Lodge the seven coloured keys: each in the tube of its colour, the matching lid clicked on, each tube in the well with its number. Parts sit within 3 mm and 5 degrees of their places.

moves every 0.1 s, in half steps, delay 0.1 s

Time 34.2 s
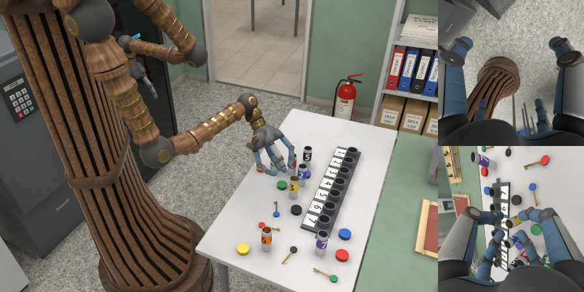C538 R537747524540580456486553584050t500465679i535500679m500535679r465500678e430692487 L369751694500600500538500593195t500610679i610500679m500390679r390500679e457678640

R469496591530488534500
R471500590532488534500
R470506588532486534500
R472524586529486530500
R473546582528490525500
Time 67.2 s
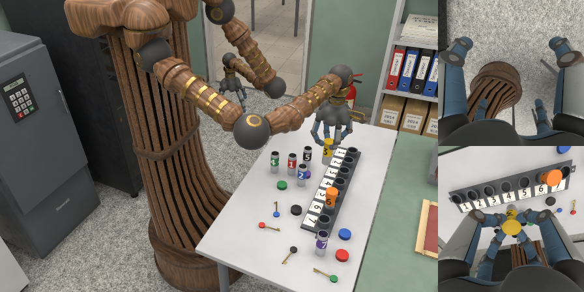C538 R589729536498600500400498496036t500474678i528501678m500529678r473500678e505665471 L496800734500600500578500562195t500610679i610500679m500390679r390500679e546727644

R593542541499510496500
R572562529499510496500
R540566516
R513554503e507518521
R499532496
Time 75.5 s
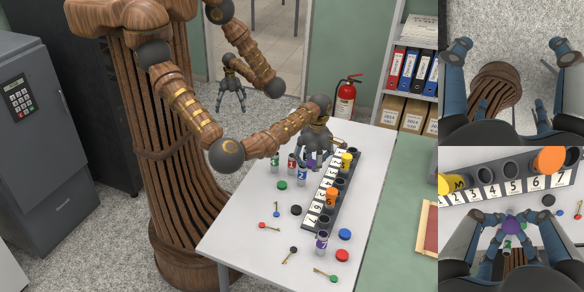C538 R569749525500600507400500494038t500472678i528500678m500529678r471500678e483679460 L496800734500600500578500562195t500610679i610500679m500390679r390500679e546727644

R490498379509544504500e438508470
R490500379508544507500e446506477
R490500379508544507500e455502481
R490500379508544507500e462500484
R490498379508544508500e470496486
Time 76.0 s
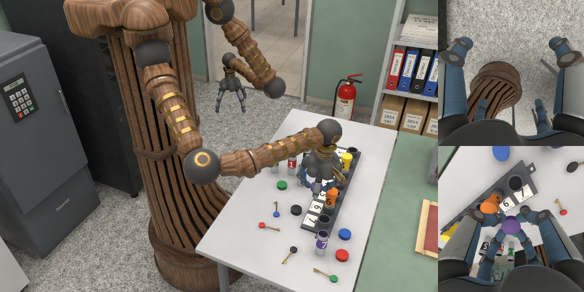C538 R567749492500599516407494536038t500472678i528500678m500529678r471500678e466681452 L496800734500600500578500562195t500610679i610500679m500390679r390500679e546727644

R490498381508544508500e479492488
R491500383506538507500e488490490
R491500391505528505500e496486493
R490498408503518503500
R493498430500508502500
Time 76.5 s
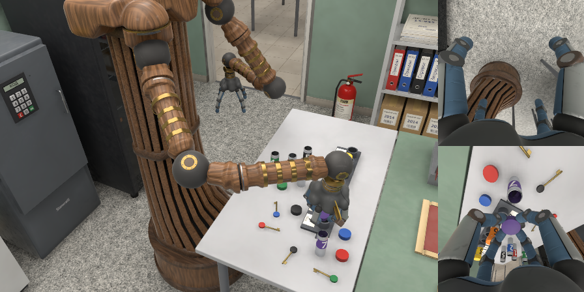C538 R565749460500597524427483566038t500472678i528500678m500529678r471500678e460679448 L496800734500600500578500562195t500610679i610500679m500390679r390500679e546727644

R495498458498502500500
R499498484
hold
R498498502
hold
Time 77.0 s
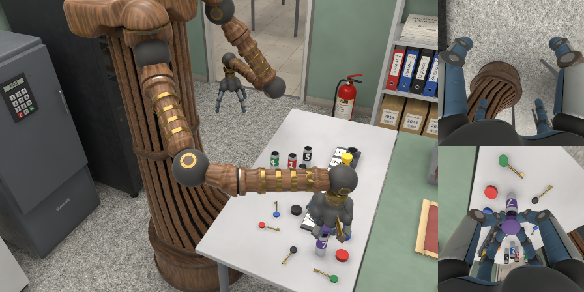C538 R564749449500597525430483569038t500472678i528500678m500529678r471500678e460677448 L496800734500600500578500562195t500610679i610500679m500390679r390500679e546727644

hold
hold
R499498504
hold
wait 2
R498514498t500518490i473500485m501474486r526500486
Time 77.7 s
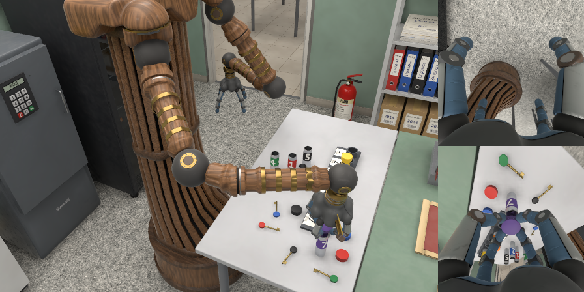C538 R564749449500597524430483569038t500472678i528500678m500529678r471500678e460677448 L496800734500600500578500562195t500610679i610500679m500390679r390500679e546727644

R495532495t500526485i463500476m501464477r536500477
R495534497t500526485i462500476m501463477r537500477
R498524498i462500476r537500477
R498514500
R498506502
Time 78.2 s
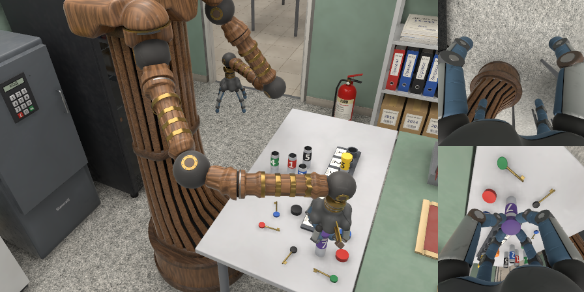C538 R564756448500597524430483569036t500473678i527500678m500529678r471500678e460680449 L496800734500600500578500562195t500610679i610500679m500390679r390500679e546727644

R499502506
R498498509
R498498509494500499500
R497498507488500501500
R500500508482500500500e501490494
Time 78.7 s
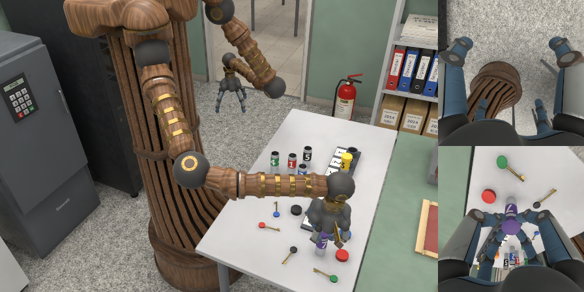C538 R563757449500597522430484569036t500473678i527500678m500529678r471500678e460681450 L496800734500600500578500562195t500610679i610500679m500390679r390500679e546727644

R500500508475500499500
R498502509473500500500
R497504507478500501500
R498512502488500501500
R500520500
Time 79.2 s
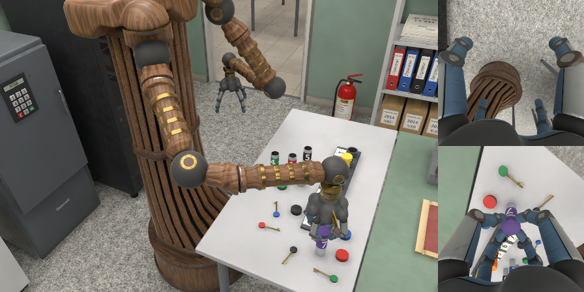C538 R563758450500600502430499571036t500473678i527500678m500529678r471500678e459679448 L496800734500600500578500562195t500610679i610500679m500390679r390500679e546727644

R498528500
R498532500
R497534503
hold
hold
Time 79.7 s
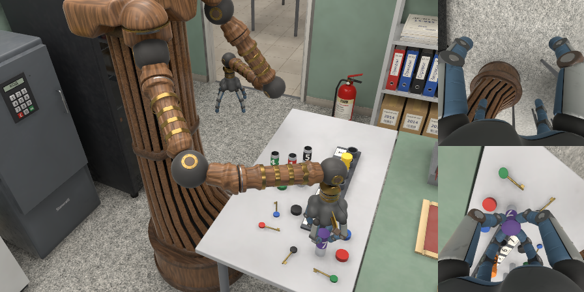C538 R564761450501600500430501571036t500473678i527500678m500529677r472500677e460680449 L495800734500600500578500562195t500610679i610500679m500390679r390500679e546727644

R496530501
R496528501
R496514501
R496498501
R496482501
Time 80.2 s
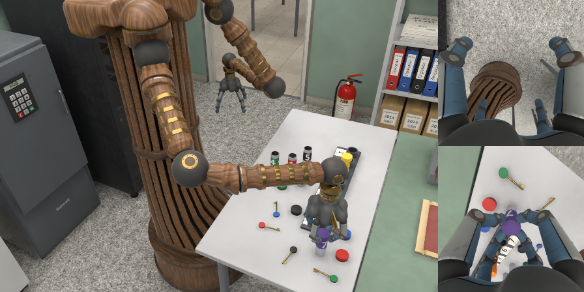C538 R564761450500600500430500571036t500473678i527500678m500529678r472500678e460680449 L496800734500600500578500562195t500610679i610500679m500390679r390500679e547727644

R497464505500504500500
R503442522500514500500e507476492
R509434543500526500500e520478498
R520444571500538500500e530492508
R525462589500546502500
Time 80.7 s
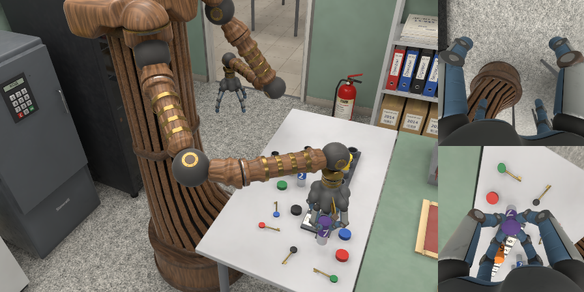C538 R565749456500600500441500581036t500473678i527500678m500529678r472500678e460676447 L496800734500600500578500562195t500610679i610500679m500390679r390500679e546727644

R528478590502544502500
R526488582502538500500
R519494568500526500500
R511496551500514500500
R506498527500506500500
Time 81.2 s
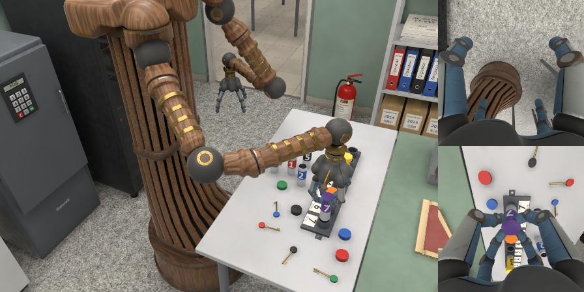C538 R572745478500600500471500596036t500473678i527500678m500529678r472500678e470680453 L496800734500600500578500562195t500610679i610500679m500390679r390500679e546727644

Ri463500476m500463477
R498498498502500500500
R498498498
hold
hold
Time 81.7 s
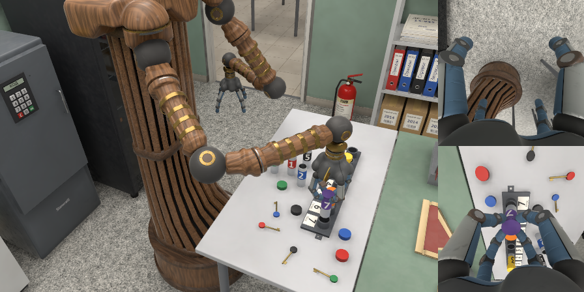C538 R573745480500600500473500596036t500473678i527500678m500529678r472500678e471681454 L496800734500600500578500562195t500610679i610500679m500390679r390500679e546727644

R498510498498500500500
R498522498496500501500
R498524500e505502505
R498520500
R498518498
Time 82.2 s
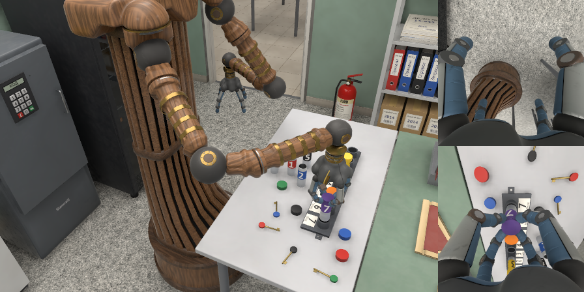C538 R573749480499600499473501596036t500473678i527500678m500529678r472500678e472681455 L496800734500600500578500562195t500610679i610500679m500390679r390500679e546727644

R498522500
R498526500
R498528500
R496524501
R496516501
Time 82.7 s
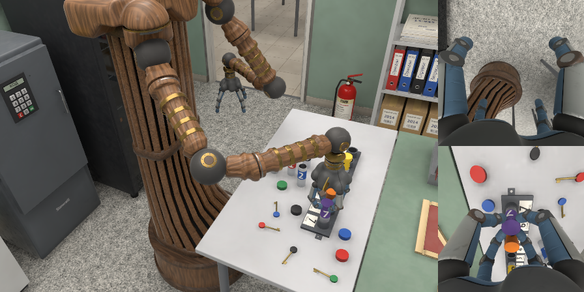C538 R573756479499600499473501596036t500473678i527500678m500529678r472500678e471684456 L496800734500600500578500562195t500610679i610500679m500390679r390500679e546727644

R498508500
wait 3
Rt500513493i480500490m500480490r520500490
Rt500499500i499500500m500499500r501500500
Ri501500500m500501500r499500500
Rt500499500i501500500m500501500r499500500
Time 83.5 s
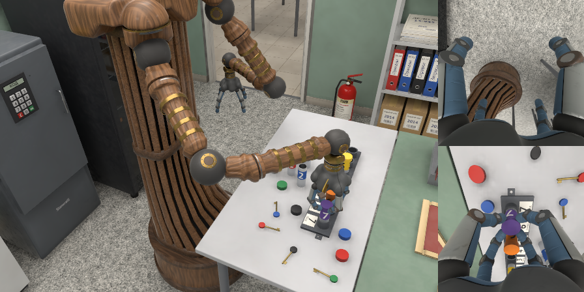C538 R573758479500600499473501596039t500471678i529500678m500530678r470500678e471685457 L496800734500600500578500562195t500610679i610500679m500390679r390500679e546727644

Rt500499500i501500500m500501500r499500500
Rt500498500i502500500m500502500r498500500
Rt500490500i510500500m500509500r491500500
Rt500489500i512500500m500511500r490500500
Rt500492500i509500500m500507500r493500500
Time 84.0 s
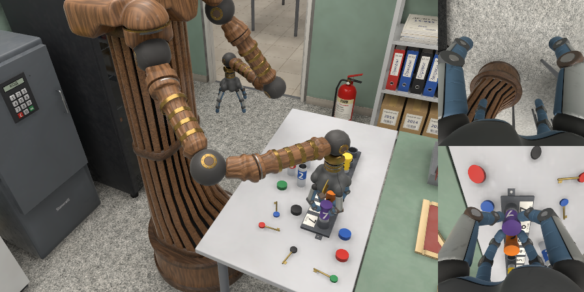C538 R573758479500600499473501596052t500465678i535500678m500536678r465500678e471685457 L496800734500600500578500562195t500610679i610500679m500390679r390500679e546727644

Ri503500500
hold
hold
R498470500t500504501i495500501m500496501r504500501
R497442495t500510501i490500501m500490501r510500501
R494434464500502500500t500511500i488500500m500489500r511500500
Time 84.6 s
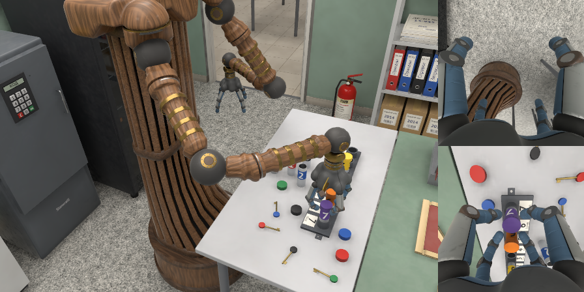C538 R573754479500600499473501596058t500462679i539500679m500539679r461500679e471685456 L496800734500600500578500562195t500610679i610500679m500390679r390500679e546727644

R492446428500504500500t500513500i486500500m500487500r513500500e491464475
R490470396500506500500i491500499m500490499e484466475
R490496379500508500500t500507497i489500495m500489495r511500495e484478481
R489512373500510500500t500502499i497500499m500498499r503500499e487488488
R489524375500512500500t500502499i497500499m500497499r504500499e492492493
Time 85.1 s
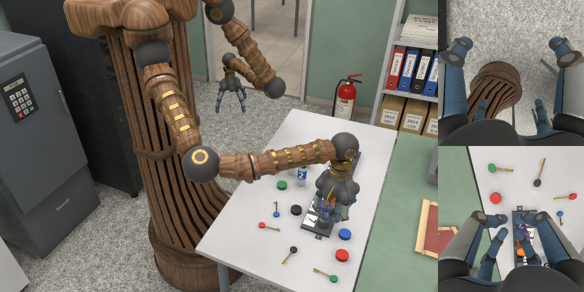C538 R571746455499600499478501598025t500478677i521500677m500522677r478500677e467677450 L496800734500600500578500562195t500610679i610500679m500390679r390500679e546727644

R489540382500512498500t500511495i485500492m500485493r516500492e500496498
R491556391500510498500t500521488i471500481m500471482r530500481
R491574414498508498500t500499502i503500503m500502503r497500503
R493584440498508498500t500492505i509500506m500509506r491500506
R495576468t500492505i511500507m500510506r489500507
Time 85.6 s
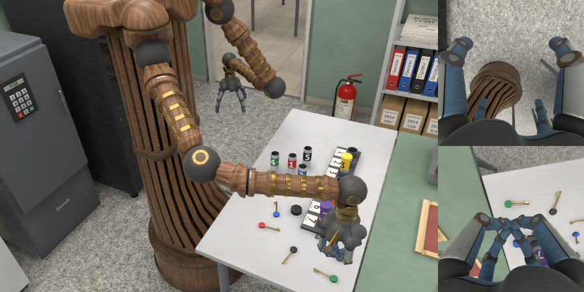C538 R569761426499600501487499599010t500484675i513500674m500514675r488500674e468677451 L496800734500600500578500562195t500610679i610500679m500390679r390500679e546727644

R497556488t500497502m500504503
R498532500
hold
hold
hold
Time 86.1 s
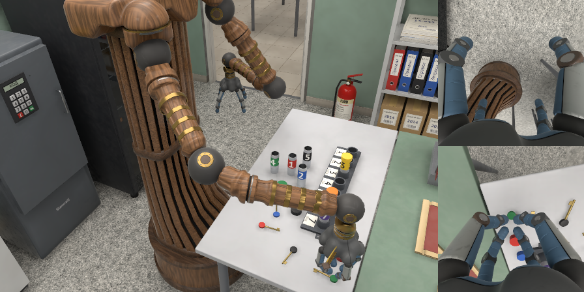C538 R569771423500600500489500599022t500479679i521500679m500521679r479500679e470682454 L496800734500600500578500562195t500610679i610500679m500390679r390500679e546727644

R499520504
R499542504
R501548506
R498542502500498500500e518508515
R498530502
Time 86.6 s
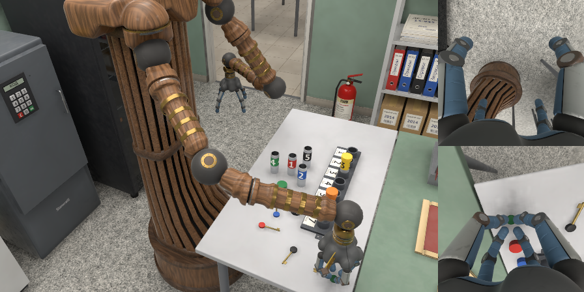C538 R569780424500600500488500599022t500479679i521500679m500521679r479500679e472684457 L496800734500600500578500562195t500610679i610500679m500390679r390500679e546727644

R498518500
hold
R497502503
hold
Ri499501500
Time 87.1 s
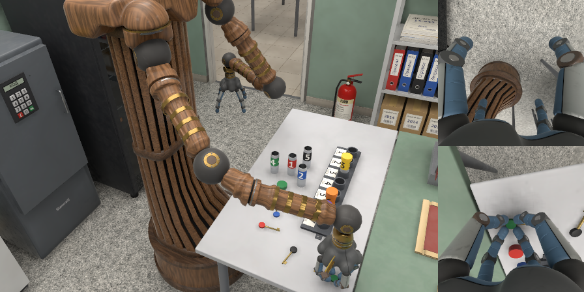C538 R569783424500600500488500599022t500479679i521500679m500520679r479499679e474685458 L496800734500600500578500562195t500610679i610500679m500390679r390500679e546727644

Ri497501500r503501500
Ri500501500r505501500
Rr503500500
Rt500510495i485500492m500485492r514500492
R496502501t500520488i471500482m500471482r527500481
Rt500526482i461500472m500463472r537501471
Rt500524484i464500474m500465474r535501474
Rt500516489i470500478m500472479r529501479
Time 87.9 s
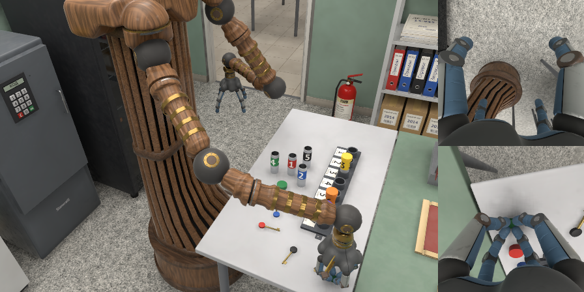C538 R569782424500600500488500599008t500487675i516500677m500514676r486499676e474685458 L496800734500600500578500562195t500610679i610500679m500390679r390500679e546727644

Rt500517489i469500478m500471479
Rt500518488i468500477m500470478r530501477
Ri467500476m500469477r531501477
R496502501t500519487i467500475m500469476r532501476
R497478503500502500500
R495446505502504500500
R493414516506516501500
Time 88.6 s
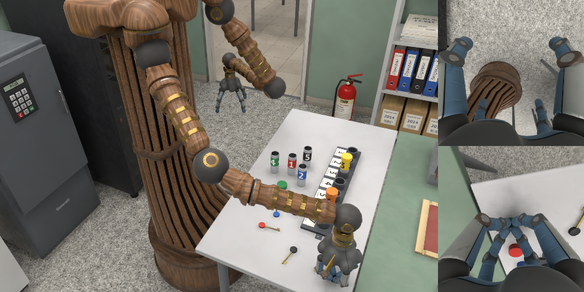C538 R569781424500600500488500599007t500486675i516500677m500513676r486499676e473685457 L496800734500600500578500562195t500610679i610500679m500390679r390500679e546727644

R490400531511530502500e483472477
R489404545517544504500e488476482
R486418556524556509500
R487436562527562512500
R485448563528566516500
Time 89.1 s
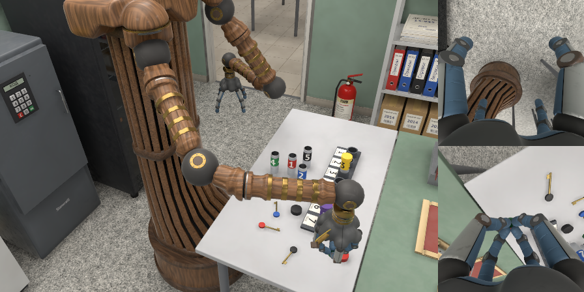C538 R567758434499599511521489597007t500486675i516500677m500513676r486499676e466680452 L496800734500600500578500562195t500610679i610500679m500390679r390500679e546727644

R483456565529568522500
R482462565528568525500e508510507
R482468569527566529500
R480472570527564531500
R483474573528562535500e499510506
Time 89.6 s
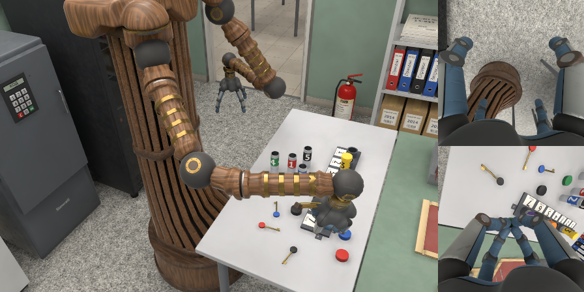C538 R563746451496593536577480561007t500486675i516500677m500513676r486499676e464684453 L496800734500600500578500562195t500610679i610500679m500390679r390500679e546727644

R483476571528562537500e495498497
R483480573527560541500e492494493
R481482574526556543500e494506501
R481484574527554547500e494522511
R482486576527554549500e492518508
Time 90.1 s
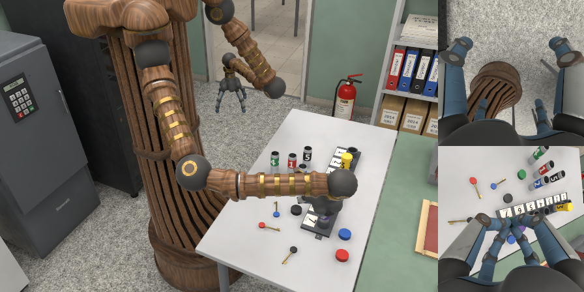C538 R558740472493580559600504506007t500486675i516500677m500513676r486499676e461687453 L496800734500600500578500562195t500610679i610500679m500390679r390500679e546727644

R482490576526550552500e489512505
R481490574524548554500e490518508
R480492576525544558500e489530517
R480492578525542560500e490534521
R482494578523538560500e488536521
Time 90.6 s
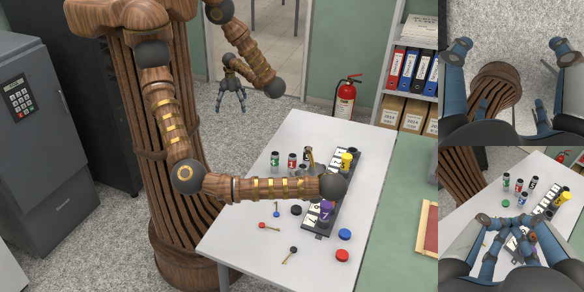C538 R553736493491561579578553468007t500486675i516500677m500513676r486499676e456693455 L496800734500600500578500562195t500610679i610500679m500390679r390500679e546727644

R482496576522536563500e488536521
R479496574522532565500e487536523
R480496576522530565500e487534523
R482498576523526567500e487534525
R482500576523522569500e487534525
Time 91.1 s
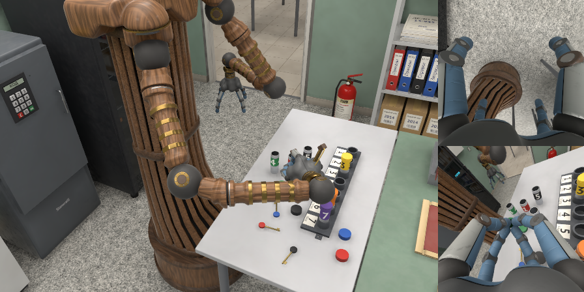C538 R548735514490538592521591465007t500486675i516500677m500513676r486499676e451702461 L496800734500600500578500562195t500610679i610500679m500390679r390500679e546727644

R480502578521518569500e488534527
R479500580521514567500e486532528
R478500585521510567500e486542538
R476502589520508563500e483546545
R476504595515504552500
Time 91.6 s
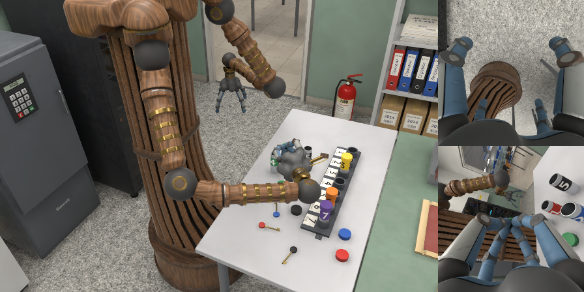C538 R543734536489512599455588484007t500486675i516500677m500513676r486499676e447712469 L496800734500600500578500562195t500610679i610500679m500390679r390500679e546727644

R477510591510502539500
R482520569507502521500
R489528543504500509500
R492520520500500502500
hold
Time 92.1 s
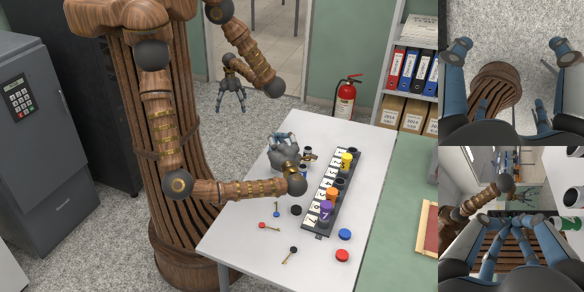C538 R538738557490499599429570493007t500486675i516500677m500513676r486499676e443721478 L496800734500600500578500562195t500610679i610500679m500390679r390500679e546727644

hold
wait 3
R498500498
hold
R498498498
hold
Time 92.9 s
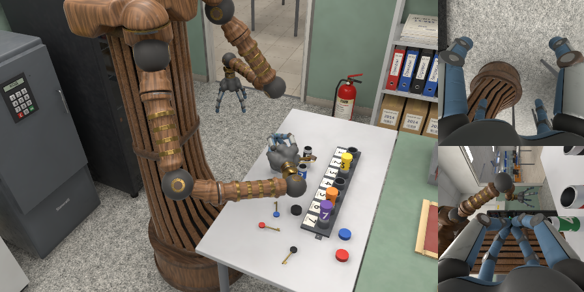C538 R538739557490500599429570493007t500486675i516500677m500513676r486499676e442721479 L496800734500600500578500562195t500610679i610500679m500390679r390500679e546727644

hold
R493512497
R489526494
R491532496
R496536499
R498538502
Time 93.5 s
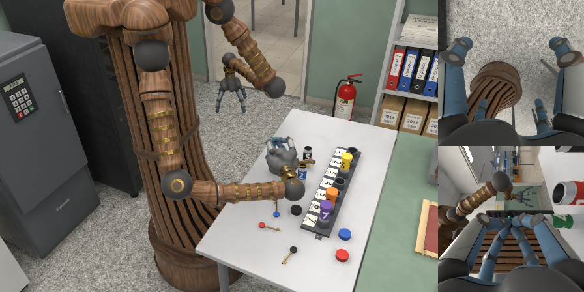C538 R537744556490499600429570493007t500486675i516500677m500513676r486499676e442722480 L496800734500600500578500562195t500610679i610500679m500390679r390500679e546727644

R500538502
R500534500
R500528500
R500518500e514496497
R500508500e511494494
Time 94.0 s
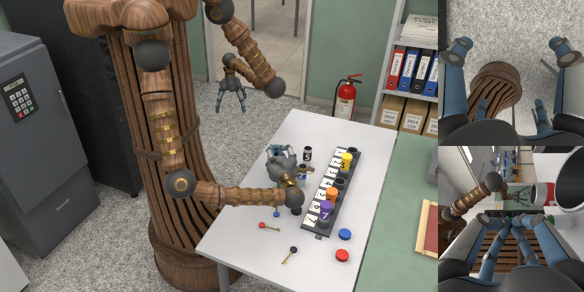C538 R537753557490499599429570493007t500486675i516500677m500513676r486499676e444724483 L496800734500600500578500562195t500610679i610500679m500390679r390500679e546727644

Re507498496
hold
hold
R498500500
Ri467500476m500470477r531501476
Rt500513492i476500483m500478484r523501484
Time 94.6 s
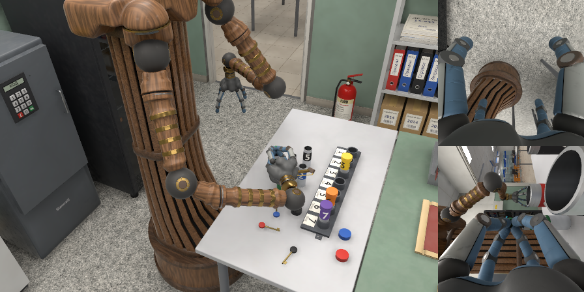C538 R538755556490500599429570493007t500486675i516500677m500513676r486499676e445723482 L496800734500600500578500562195t500610679i610500679m500390679r390500679e546727644

Rt500501499i493500495m500495496r506501496
Rt500492503i505500501m500508502r493501502
Rt500490504i508501503m500510504r491501503
Ri509501504m500511505r490501504
Rt500497502i505500502m500505502r495500502
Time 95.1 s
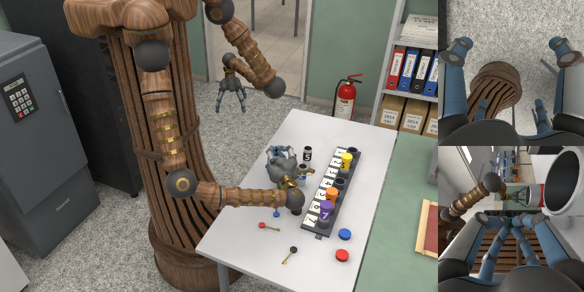C538 R538755557490500599429570493018t500480677i519500677m500518677r482500677e445723482 L496800734500600500578500562195t500610679i610500679m500390679r390500679e546727644

Ri501500500m500501500
hold
hold
hold
hold
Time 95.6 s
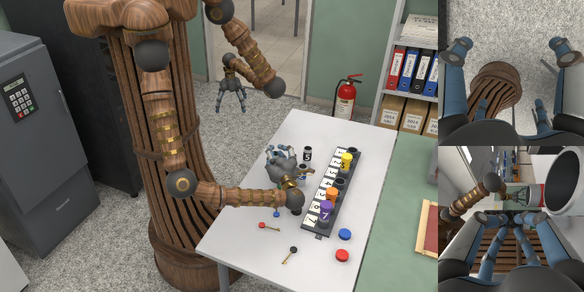C538 R538755557490500599429570493026t500477679i523500679m500523679r477500679e445723482 L496800734500600500578500562195t500610679i610500679m500390679r390500679e546727644

hold
hold
hold
R498472498495498495500t500498500i501500500m500502500r499500500
R499450494490498490500t500493500i507500500m500507500r493500500
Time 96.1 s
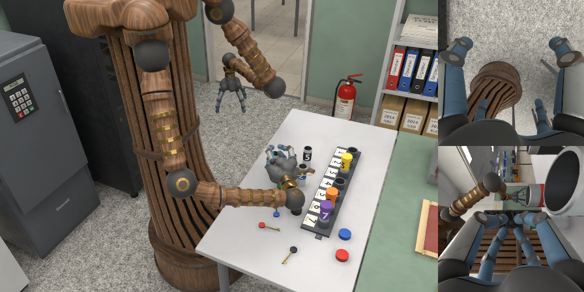C538 R538755557490500599429570493026t500477679i523500679m500523679r477500679e445723482 L496800734500600500578500562195t500610679i610500679m500390679r390500679e546727644

R502456479476498476500t500488500i512500500m500512500r489500500
R505472468466496465500i510500500m500510500r490500500
R506486464460492458500
R505496466456490456500
R505502468454486457500e507450449
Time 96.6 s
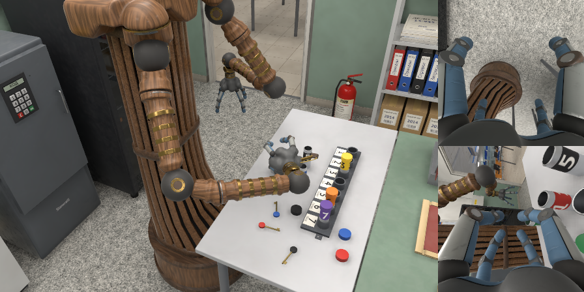C538 R539747551489527596450582471049t500465679i534500679m500534679r466500679e444715472 L496800734500600500578500562195t500610679i610500679m500390679r390500679e546727644

R504506472454482457500e514446452
R505512474454478459500e519448457
R503516477455474463500
R502520481453472465500
R501522485454470467500
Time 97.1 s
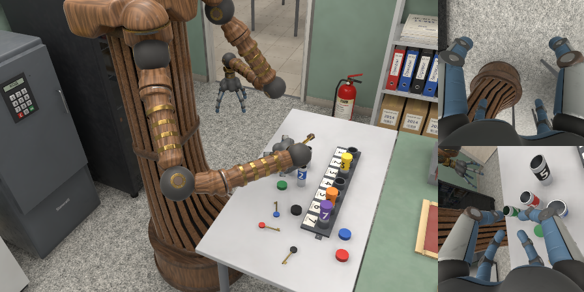C538 R541752542492568573491572432050t500465679i534500679m500535679r465500679e447702459 L496800734500600500578500562195t500610679i610500679m500390679r390500679e546727644

R502524489453466471500
R500528492452464476500
R499530496452464478500e565448488
R500532498453462480500e571450495
R498534500456464485500e575458506
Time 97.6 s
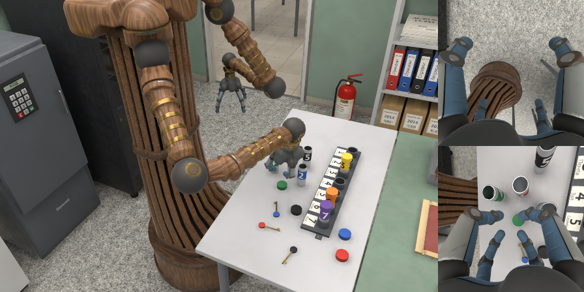C538 R542760537496594534533533412050t500465679i534500679m500535679r465500679e459689454 L496800734500600500578500562195t500610679i610500679m500390679r390500679e546727644

R498536500459468491500
R498536500470476494500
R498534502481484496500
R496520499489492498500
R496506499
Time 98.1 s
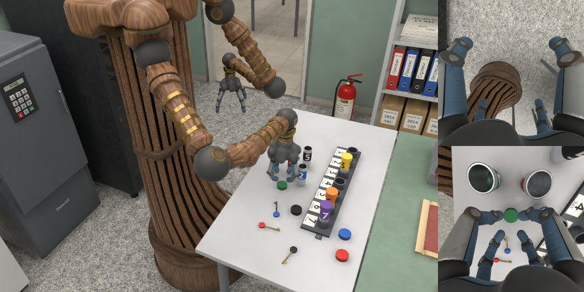C538 R542770536500600502558501418050t500465679i534500679m500535679r465500679e475682457 L496800734500600500578500562195t500610679i610500679m500390679r390500679e546727644

hold
hold
R498520500
R498542500
R496548501e500518510
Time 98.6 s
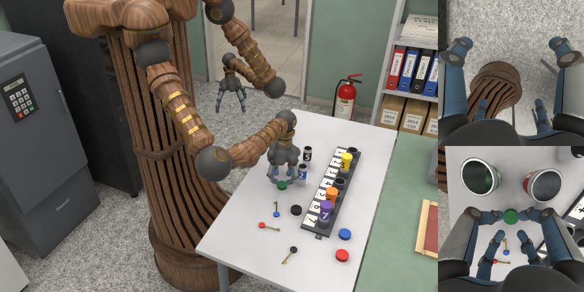C538 R542775536500600500559500419050t500465679i534500679m500535679r465500679e476683458 L496800734500600500578500562195t500610679i610500679m500390679r390500679e546727644

R496542501
R498530498
R498520500
R498510500
hold
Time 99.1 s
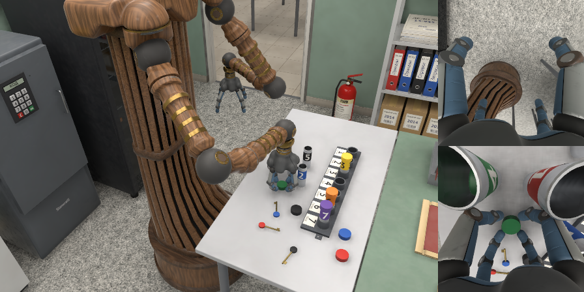C538 R542783536500600500559500419050t500465679i534500679m500535679r466500679e475688460 L496800734500600500578500562195t500610679i610500679m500390679r390500679e546727644

hold
Rt500506500i495500500m500495500r505500500
Rm500490500
Rt500506499i495500500m500495500r505499500
Rt500501500i495500500m501500500r505500500
Rt500504498i497500498m500496498r504500498
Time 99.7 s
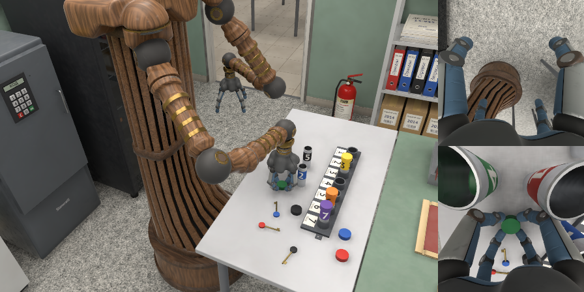C538 R542783536500600500559500419041t500469679i530500679m500530679r469500679e475688460 L496800734500600500578500562195t500610679i610500679m500390679r390500679e546727644

Rt500508496i490500495m500489495r510500495
Rt500513494i484500492m500482492r516500492
Rt500513494i483500492m500481491r518500492
Rr517500492
hold
Rm500482492
hold
R498484500
